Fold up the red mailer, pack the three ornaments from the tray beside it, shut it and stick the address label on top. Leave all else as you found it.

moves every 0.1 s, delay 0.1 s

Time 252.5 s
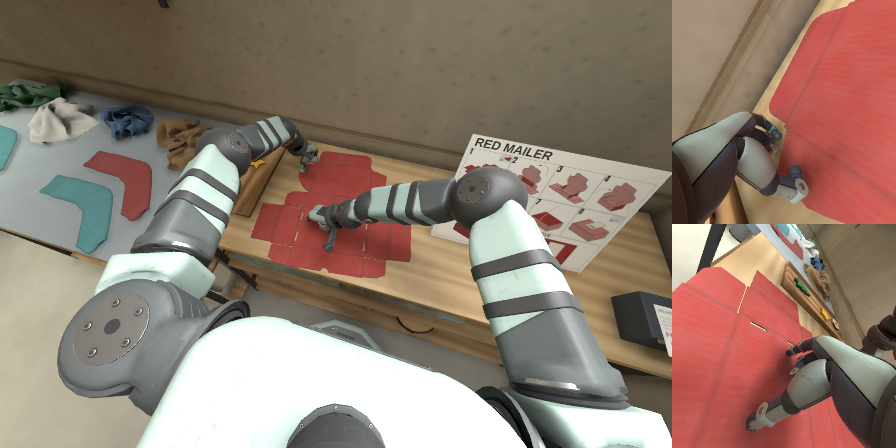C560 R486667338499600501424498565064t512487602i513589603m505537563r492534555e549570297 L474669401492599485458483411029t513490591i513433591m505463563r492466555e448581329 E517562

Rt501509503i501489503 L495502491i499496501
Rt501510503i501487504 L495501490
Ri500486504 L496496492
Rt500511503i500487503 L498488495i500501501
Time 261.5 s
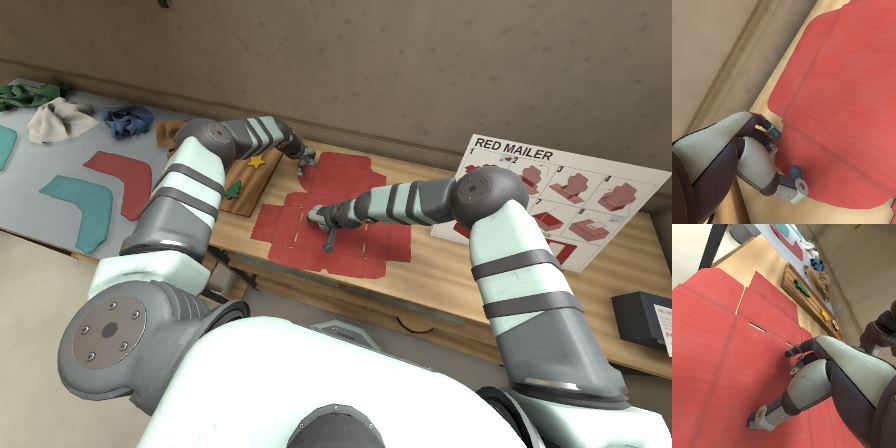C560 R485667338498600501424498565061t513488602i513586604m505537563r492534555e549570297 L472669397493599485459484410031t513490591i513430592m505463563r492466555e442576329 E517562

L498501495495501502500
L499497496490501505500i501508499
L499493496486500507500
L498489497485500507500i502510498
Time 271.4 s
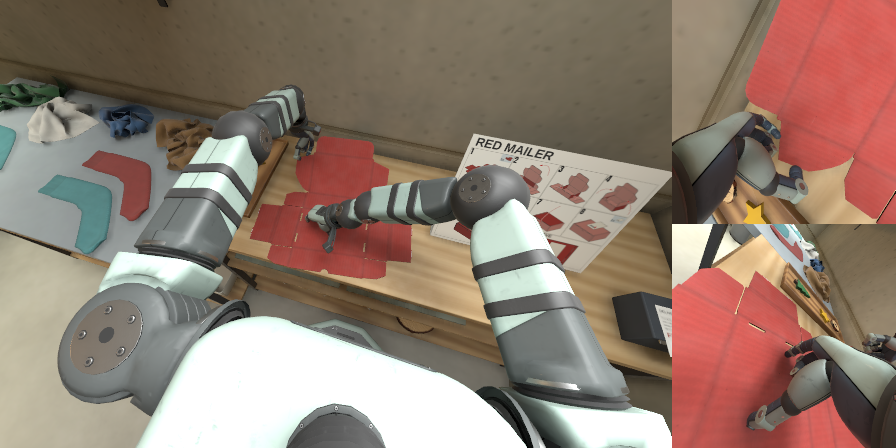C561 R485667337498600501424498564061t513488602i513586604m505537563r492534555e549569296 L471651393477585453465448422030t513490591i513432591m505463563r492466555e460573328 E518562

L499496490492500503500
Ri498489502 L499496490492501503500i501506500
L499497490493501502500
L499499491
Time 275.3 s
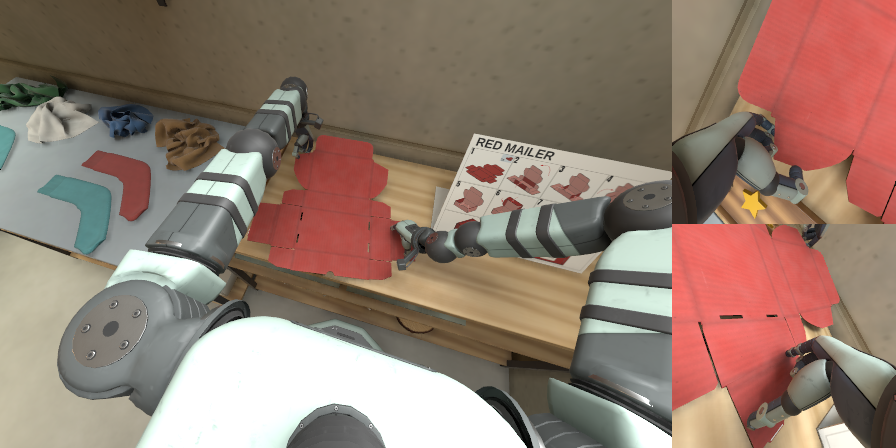C561 R545667325499600502471498596062t512488602i512588604m505537563r492534555e590561282 L470647389473577442468437430030t513490591i513431591m505463563r492466555e462580327 E517562

Rt502503501
hold
Ri501503499 Li500501500
Rt502505502i501504499
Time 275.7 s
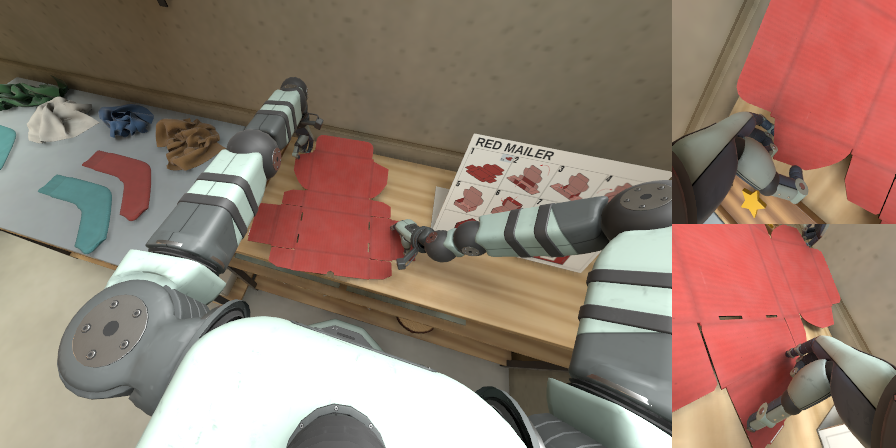C561 R545667326499600502471498596063t512487602i512587604m505537563r492534555e590561283 L470647389473577443468437430030t513490591i513431591m505463563r492466555e462580327 E517562

hold
R501510497t502505502
R501512497t503505502i502503499
R501513497t503506502 Li500502499
hold
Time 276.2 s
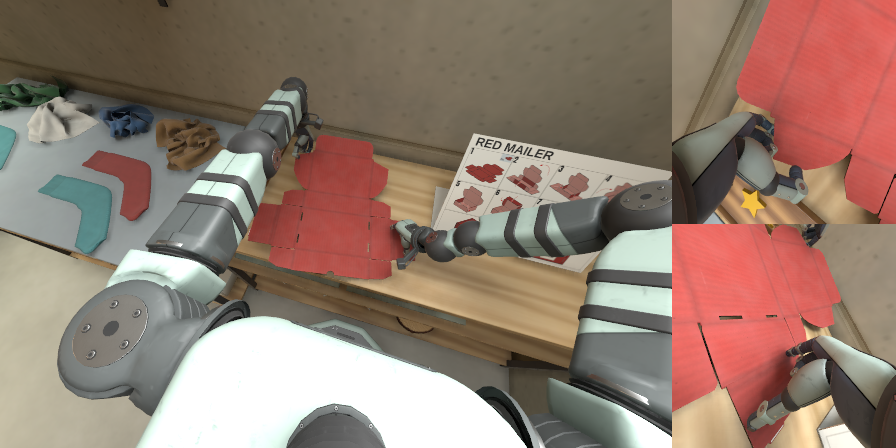C561 R545667326499600502471498596063t512487602i512589604m505537563r492534555e590561283 L470647389473577443468437430030t513490591i513431592m505463563r492466555e462580328 E517562

Rt503507502
Rt503508502 Li500501500
hold
Rt503509503 L499500501503499498500
R501513497t503509503 L497500498506498497500e495464504
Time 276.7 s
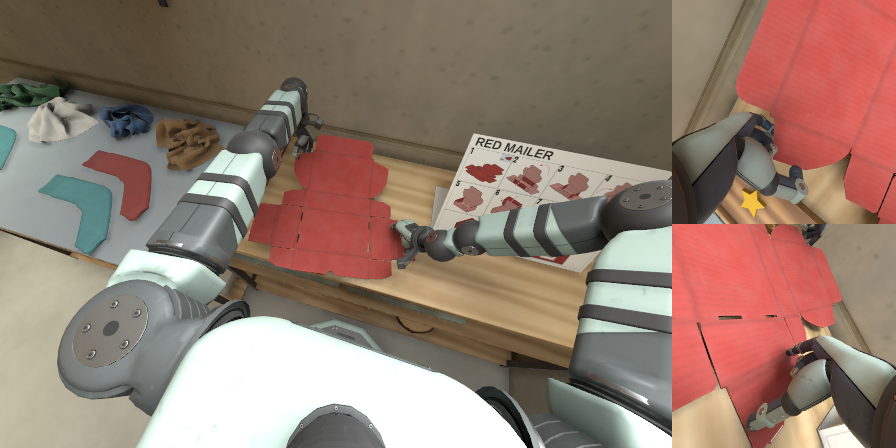C560 R545667326499600501471499596064t512487602i513590603m505537563r492534555e590561284 L470647389473577443468437430029t513490591i513432591m505463563r492466555e462581328 E517562

Rt503510503 L496499493509498497500
L495498490510498497500e472458503
Rt503511503i501501500 L495496489513498495500
L494493486515498494500
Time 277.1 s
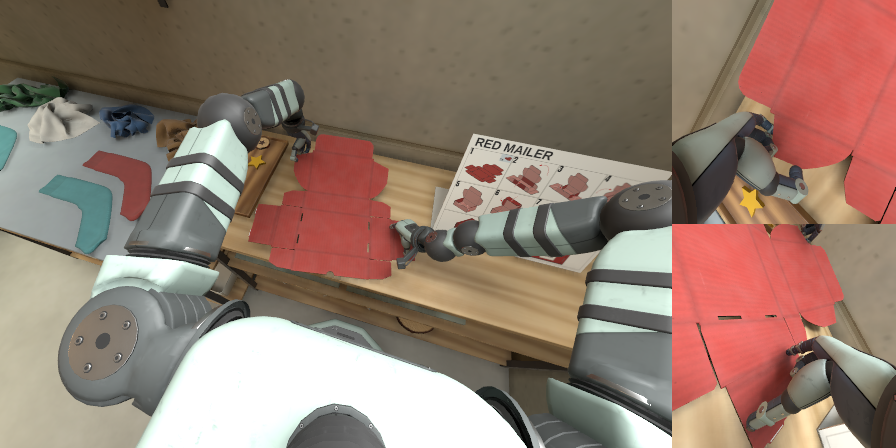C560 R545667326499600501471499596064t512487602i513590603m505537563r492534555e590561284 L469647388479585451467447422029t513490591i513432591m505463563r492466555e455564329 E517562

Rt503510502i501500500 L495485480516500494500i500500501
Rt503509502 L496480473515503494500
L497477469513506494500i500501500m500501500
Rt503507501i500499500 L497478467510508495500
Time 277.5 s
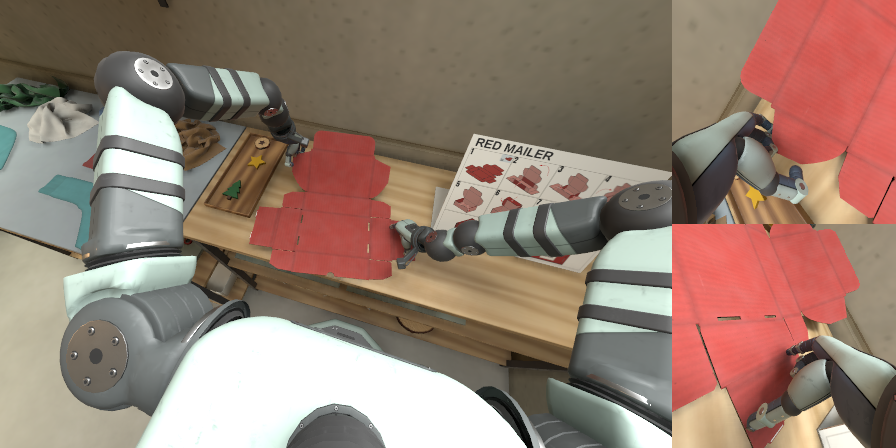C560 R545667326500600501471499596064t512487602i514591603m505537563r492534555e590561284 L467642381487595471463469412030t513490591i513431592m505463563r492466555e433548325 E518562

Ri500498501 L496481466506510496500i500503499
Rt504506501 L496484465503511497500
Ri499497501 L495486464502512499500i500504499
Ri499496500 L495489464501513500500
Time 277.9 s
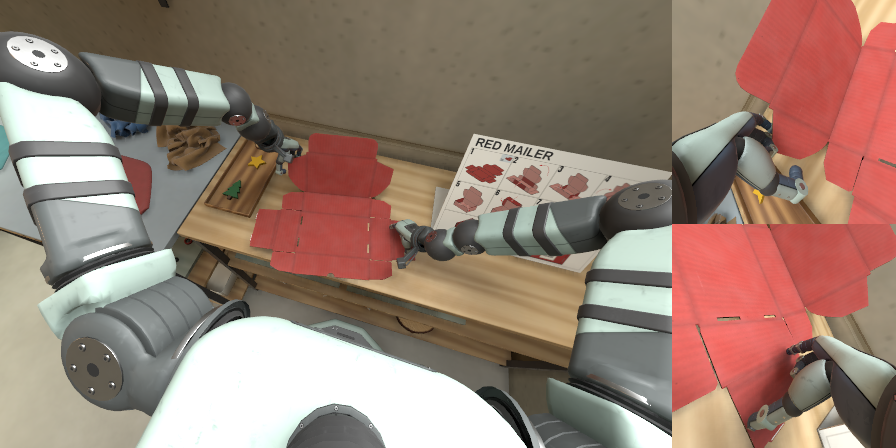C560 R546667326500600500471500596064t512488602i514591603m505537563r492534555e590561284 L465634367491598484450481415030t513490591i513431592m505464563r492466555e416540316 E517562

Ri499496501 L495492466500513500500m500499500
L497495473499510500500
Rt505507502i499494502 L499497485499506500500i500502500
R502513497i499492502
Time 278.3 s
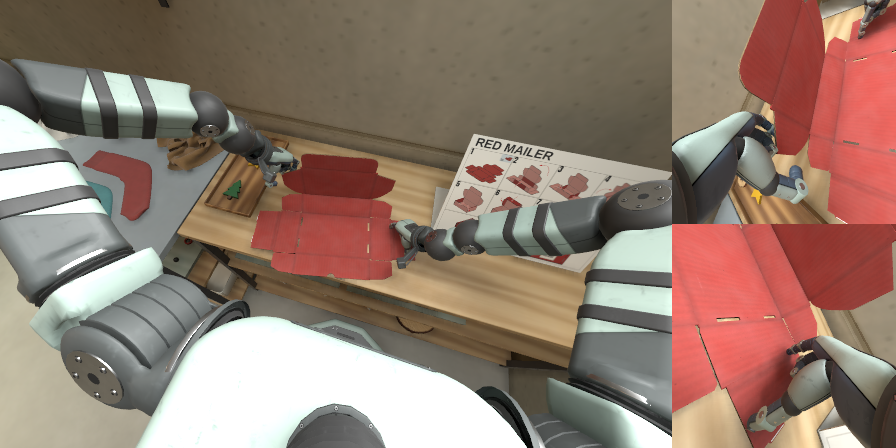C560 R545667326500600501470499595065t511487602i513591603m505537563r492534555e590561284 L463630354489599487436483425029t513490591i513432591m505463563r492466555e407538308 E517562

Ri499491503
Ri500490503 Li500501500
Ri500488503
Rt506508502i500487503
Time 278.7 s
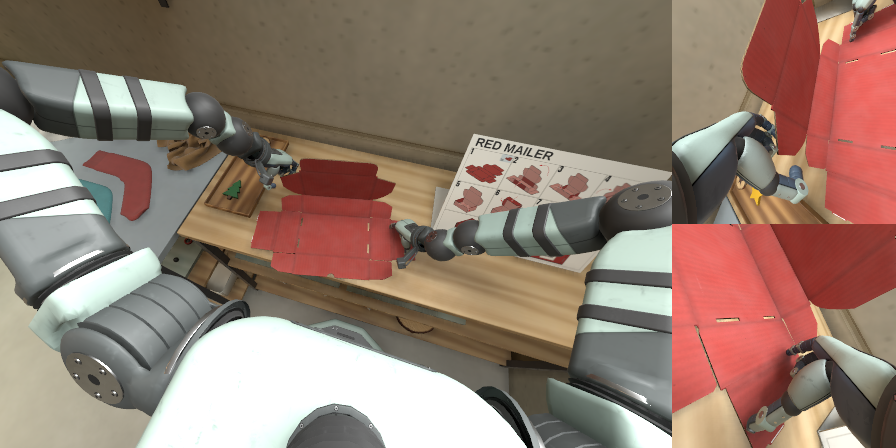C560 R545667327499600501470498595065t512486601i513590603m505537563r492534555e590561284 L462630353488598487435482426029t513490591i513433591m505463563r492466555e406538308 E517562

Ri500487503 Li499500500
Ri500485503
Li500499500
Ri499485503
L501500499
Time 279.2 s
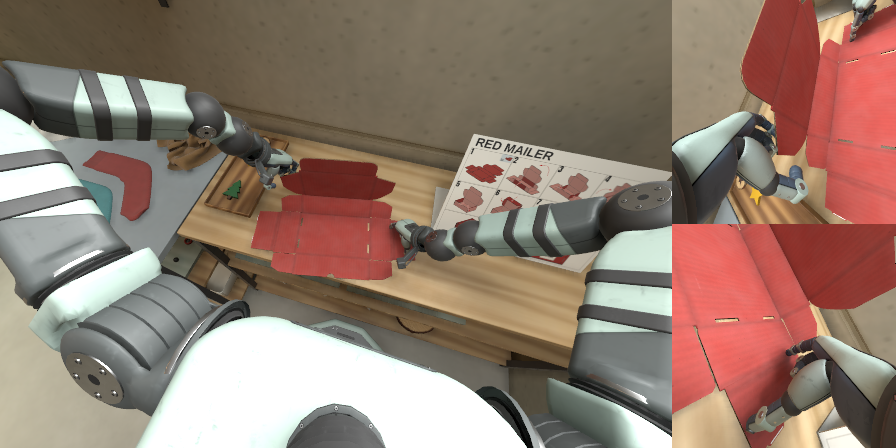C560 R545667327499600502470498595065t512485601i513589603m505537563r492534555e590561284 L462630353488598487435482426030t513490591i513432591m505463563r492466555e406538307 E517562

hold
hold
Rt506509502 Li500501500
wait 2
L500500486498500502500
L498501471496500504500
Rt507509502 L497503462495501504500
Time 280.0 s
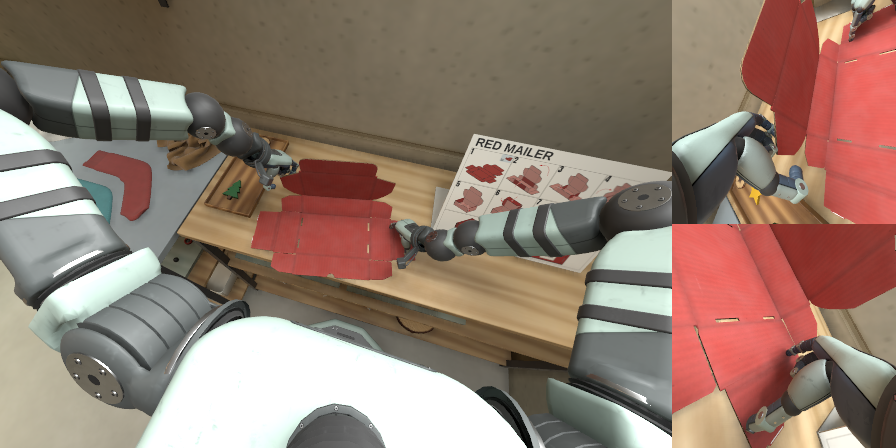C561 R545667326499600502470498595065t512486601i513589603m505537563r492534555e590561284 L462630350487598486435481426030t513490591i513431591m505463563r492466555e405537307 E517562

L496506460495502505500i500502500
L496510460494504505500
Rt507510503 L497514461494505506500e501502502
L497520464494506506500e506505508
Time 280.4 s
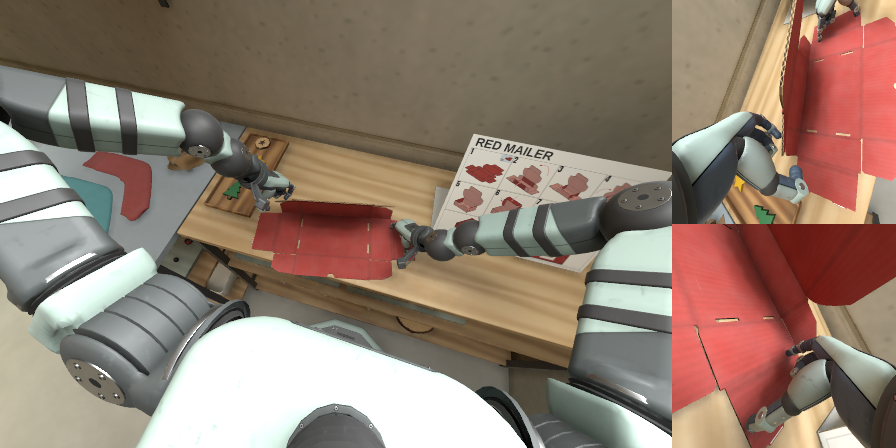C560 R545667327499600502470498595065t512486601i513589603m505537563r492534555e590561284 L460632334481596479434472430030t513490591i513432592m505463563r492466555e404535305 E518562

L498524467494506506500e510505513
L498528469494506506500
Rt507511503 L499531472495506505500
L499532477495506505500
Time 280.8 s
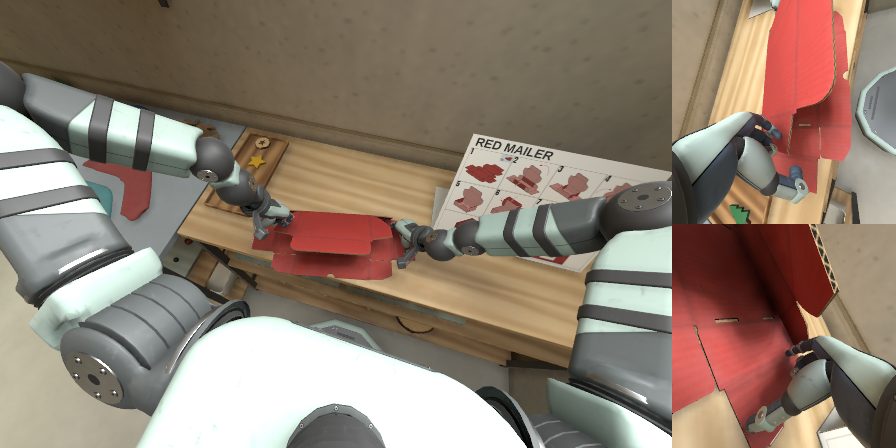C560 R545667327499600502470498595065t512485601i513588604m505537563r492534555e590562284 L458642320470592474432460438029t513490591i513433591m505463563r492466555e408538309 E517562

L499529482496505505500
L500518490498503503500i500499500
L501507496
hold
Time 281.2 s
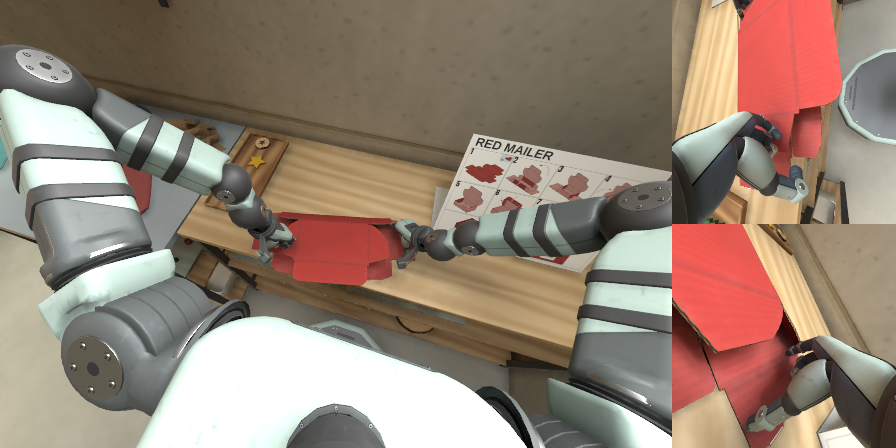C560 R545667327499600502470498595065t512486602i513588604m505537563r492534555e590561284 L457653312463588471431453445029t513490591i513433591m505463563r492466555e415544317 E518562

Rt506511503
Li500499500
hold
Li500498500
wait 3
Rt506510502 Li500498501
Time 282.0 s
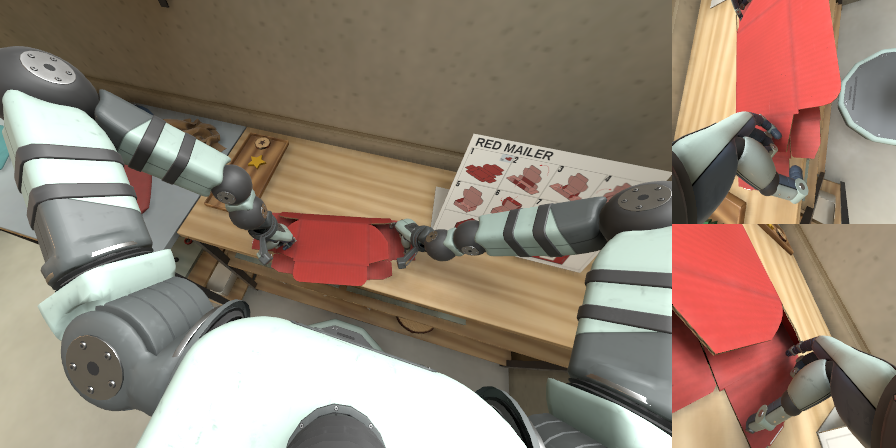C560 R545667327499600502470498595064t512486602i513588604m505537563r492534555e590561284 L457653312463588471430453445029t513490591i513432591m505463563r492466555e415544317 E517562

hold
Li499498501
hold
Rt505509502
hold
L501502500
Rt505509502 L501506499499500501500
L501511497
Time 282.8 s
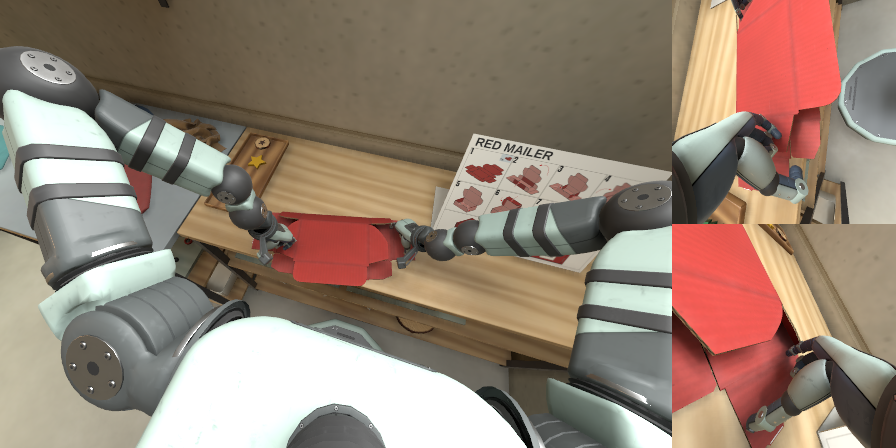C560 R545667327499600502470498595064t512486602i513588604m505537563r492534555e590561284 L457653312463588471430453445030t513490591i513432591m505463563r492466555e415544317 E517562

L501513496499500501500
Rt504509502 L501512496
L500507498
Ri500486503 L500499501i500501500
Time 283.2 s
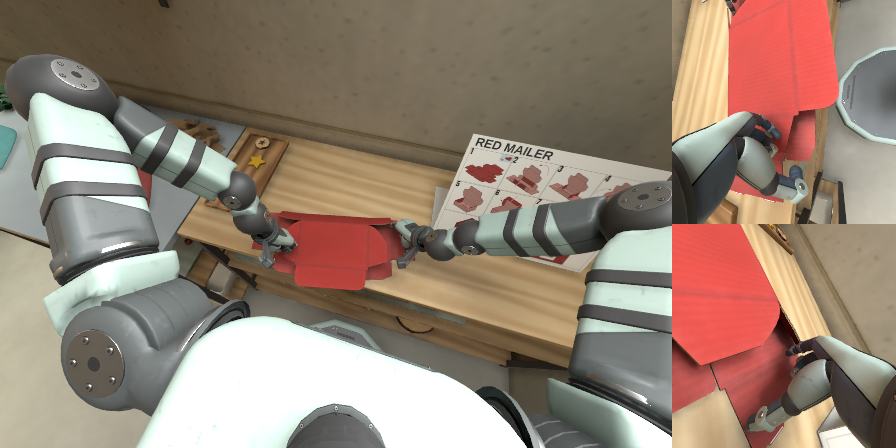C560 R545667327499600502470498595064t512486601i513588604m505537563r492534555e590561284 L457658310462588470431452446030t513490591i513431592m505463563r492466555e417547320 E517562

L501487507501501499500i500501500
L501475513502500497500
Rt504510502 L501467518503500496500
L502465523504499495500e476483476
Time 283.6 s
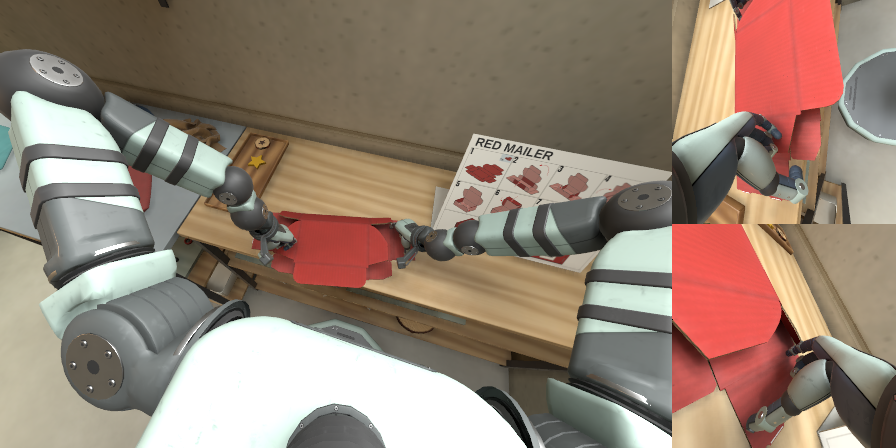C560 R545667327499600502470498595064t512486601i513588604m505537563r492534555e590561284 L457653313464589472430454446030t513490591i513432592m505463563r492466555e414544317 E517562

L503465530506499493500
L503467537507499492500
Rt504511503 L503473541507499492500
L504479545507498492500
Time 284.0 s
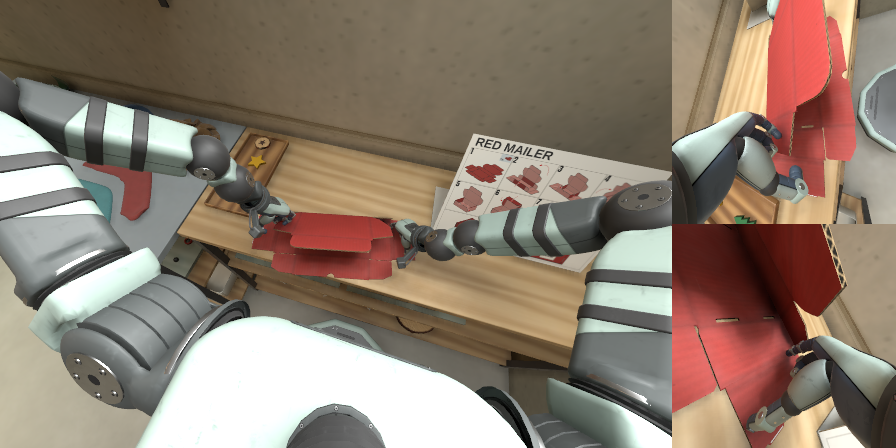C560 R545667327499600502470498595064t512486601i513589603m505537563r492534555e590561284 L458638326474594479426466441030t513490591i513432592m505463563r492466555e404538306 E517562

Rt505511503 L502486548506498493500
Rt505512503 L497493548505499494500
L486501544503500496500
L476506535502500498500
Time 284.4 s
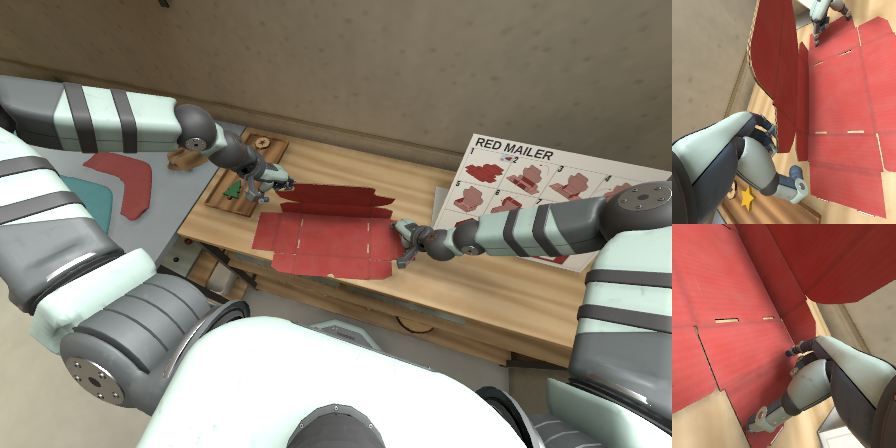C560 R545667327499600502470498595064t512486601i513588604m505537563r492534555e590561284 L459632345484598487425479438030t513490591i513432592m505463563r492466555e401539305 E518562

L470509521
L472508509501500499500e485513491
Ri501486503 L484504503e489510493
hold
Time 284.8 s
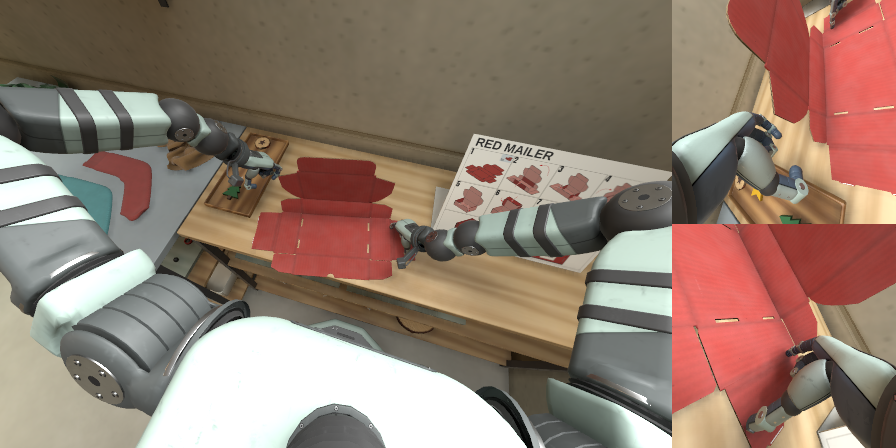C560 R545667327499600502470498595064t512486601i513588604m505537563r492534555e590561284 L447635355487598488424482437030t513490591i513432592m505463563r492466555e397544303 E517562

Rt505513503
hold
hold
hold
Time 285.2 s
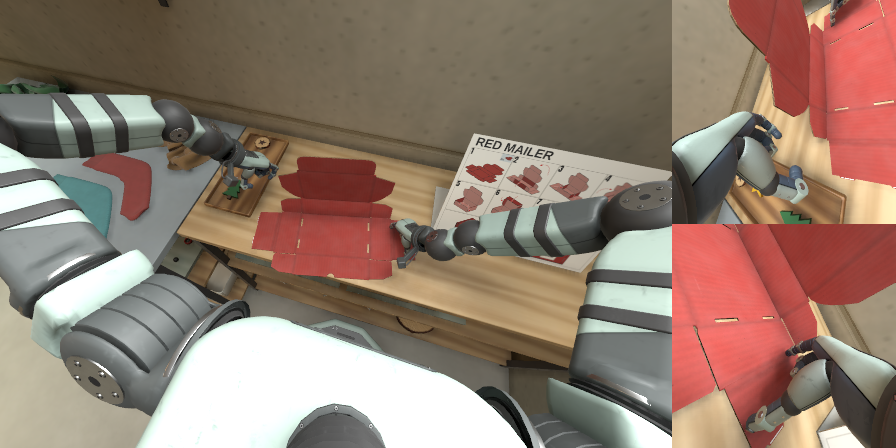C560 R545667327499600502470498596064t512486601i513588604m505537563r492534555e590561284 L446635356487598489424483437030t513490591i513432592m505463563r492466555e396545303 E517562

hold
L501501501
hold
L501500500
Rt504514503i500486503
hold
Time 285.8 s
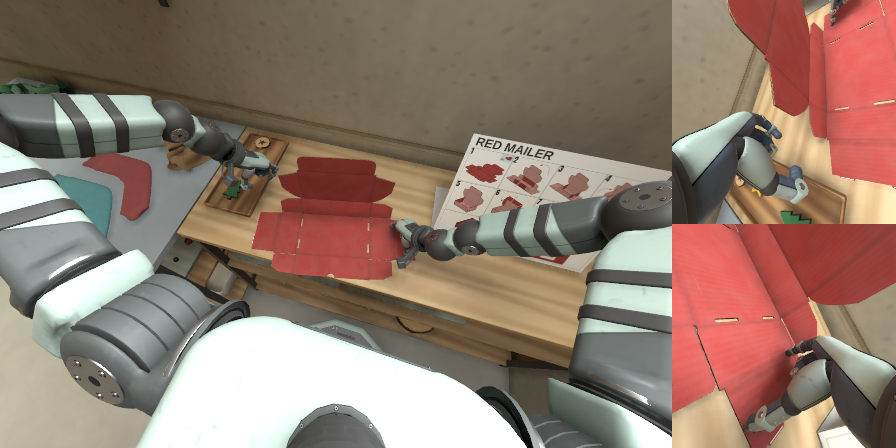C560 R545667327499600502470498596064t512486601i513588604m505537563r492534555e590561284 L446635356487598489424483437030t513490591i513432592m505463563r492466555e396545303 E517562

hold
hold
Ri500486503
hold
hold
Rt505514504
hold
Rt505515504
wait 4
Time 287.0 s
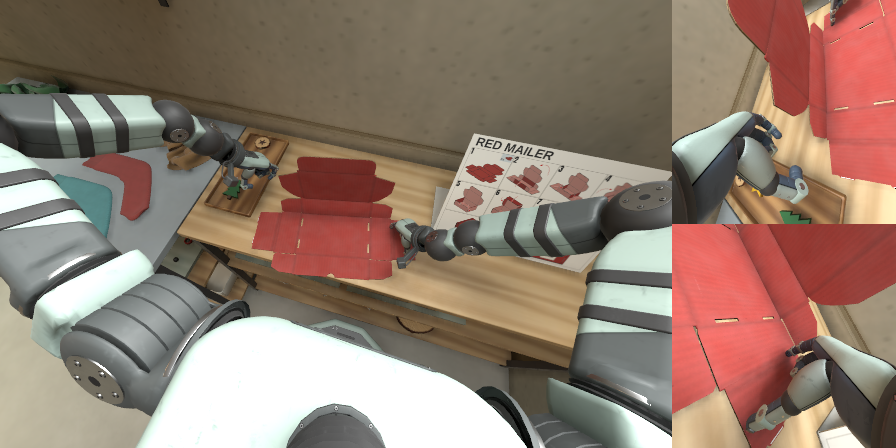C560 R545667327499600502470498595064t512486602i513588604m505537563r492534555e590561284 L446635356487598489424483437030t513490591i513432592m505463563r492466555e396545303 E517562

hold
Rt504514503
hold
Rt504512503
Rt504511502
Rt504509501
Rt504508501
Rt504507501
Rt506506501
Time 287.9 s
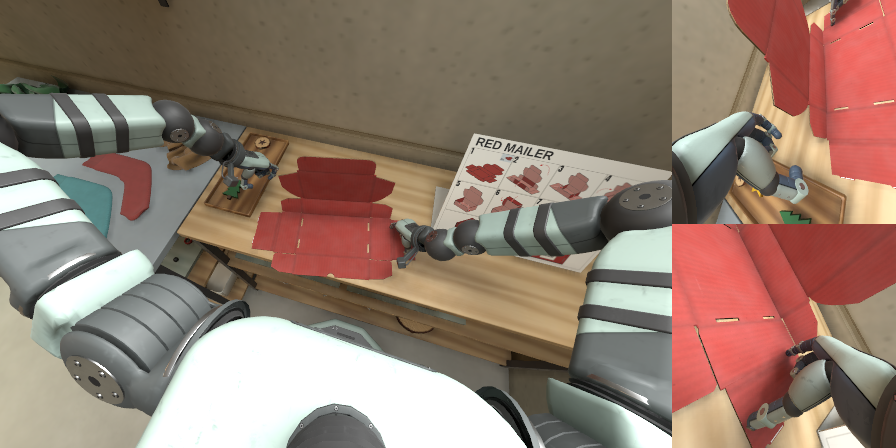C560 R545667327499600501470498596063t512488602i513589604m505537563r492534555e590561284 L446635356487598489424483437030t513490591i513432592m505463563r492466555e396545303 E517562

hold
Rt504506501
hold
Rt504507501
Rt504508502
hold
R502509495t502512504i500487502 L498500495t500503501i500497501
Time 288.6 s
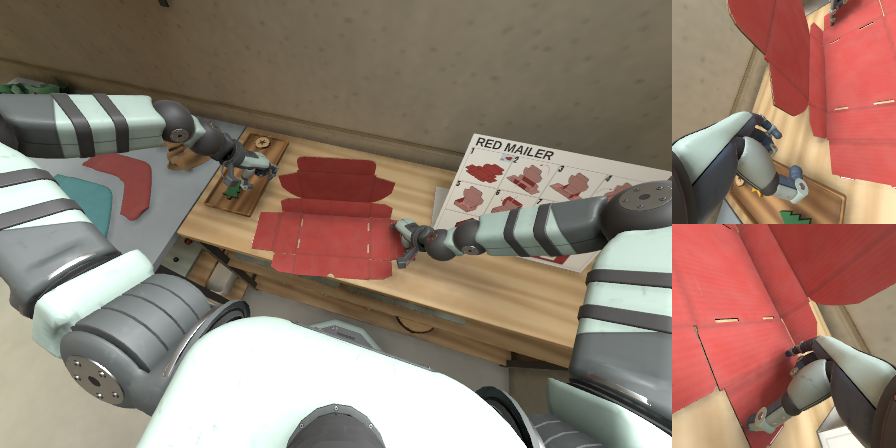C560 R545667327499600502470498595064t512486601i513588604m505537563r492534555e590561284 L446635356487598489424483437030t513490591i513432592m505463563r492466555e396545303 E517562

R502497495t501516499i500487496 L490502483t501506505i500494505
R500486494t500521492i500485492 L487505473501500499500t500509510i500493509
R495479492502500500500t499518488i500487487 L495509468504502496500t499510512i500490512
R490476491503500501500t500511492i500494495 L504512468505504494500t500511509i500490508
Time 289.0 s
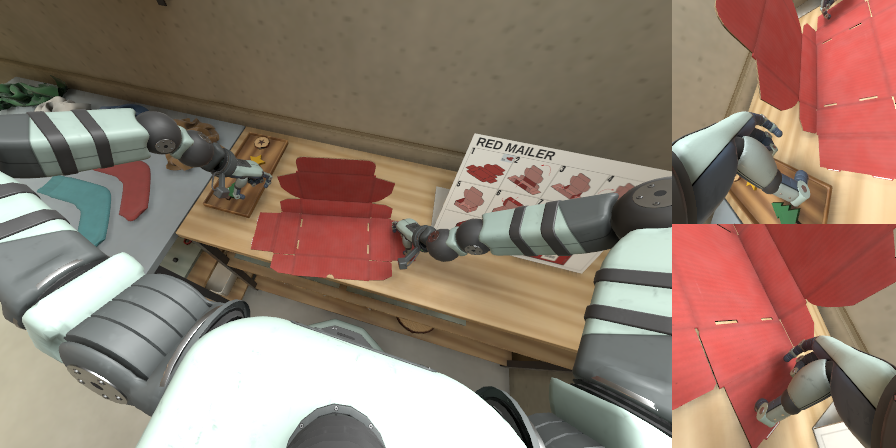C561 R545663324499600501470499596038t513504599i513573599m505537563r492534555e590558281 L442637347488599490424484437041t514497598i512424599m505463563r492466555e389548295 E517562

R485480489504499501500t500498499i500502499 L512516470506506494500t500511504e482529481
R475486484506499502500t500500498i500500498e497500502 L523521475507508495500t500508500i500493500e494517496
R466491479508498503500t500503498i500498499 L531524479508509496500e503511509
R468494479507498503500t501515497i502485497m500500498r500500498 L530522486506509498500e510503520
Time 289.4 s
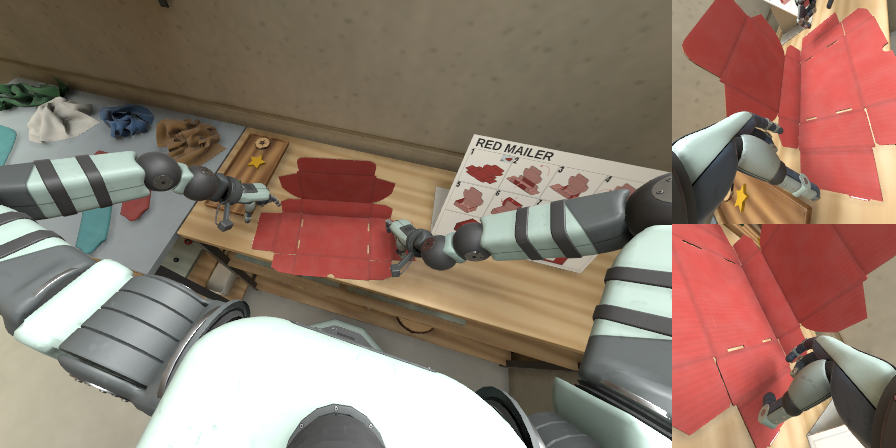C561 R536656320497600509469491595033t513508593i513570594m505537563r492534555e590554282 L450645337496600500417496444058t513509604i512413604m505463563r492466555e383559289 E518562

R473495483506499502500t500501498i500499498m500499500r500500501 L526516493505508500500e519492530
R477497485506499502500t500501500i500498499m500500499r500499500 L524514497504508501500t500501500e528486537
R477497485505499502500t500495499i499505499m500500501r500500501 L525513498504508502500e531488537
R469500483506499503500t500497499i500503499 L529515502505512502500e536494539
